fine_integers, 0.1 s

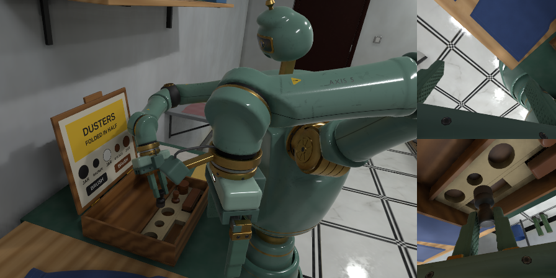R 414 8 140, -26 43 -87, -86 -50 1, 20. L 354 434 366, 0 0 -100, 0 -100 0, 110. Base. Camera 474 758 688, -22 -88 -43, -97 20 10
41414,828,13984,-24390,14029,6566,2040,35386,43446,36585,-31404,7,4,11000,0,0,0

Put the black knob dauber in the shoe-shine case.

41803,2859,11537,-24307,14028,6517,0,35373,43424,36598,-31413,7,-5,11000,13,9,4
